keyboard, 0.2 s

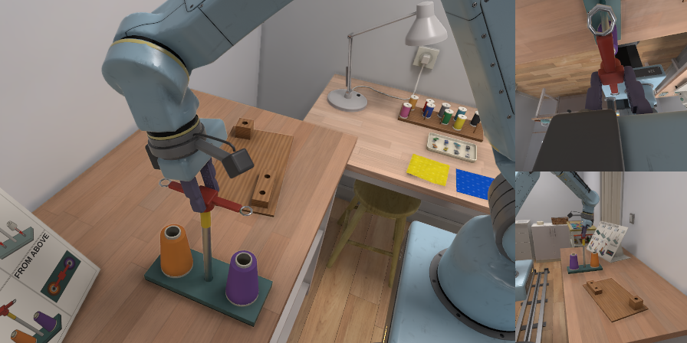R -58 366 359, 24 97 -10, 39 0 92, 28. Camera 587, 4 65 76, 100 -6 0

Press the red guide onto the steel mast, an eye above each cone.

> f6 x28
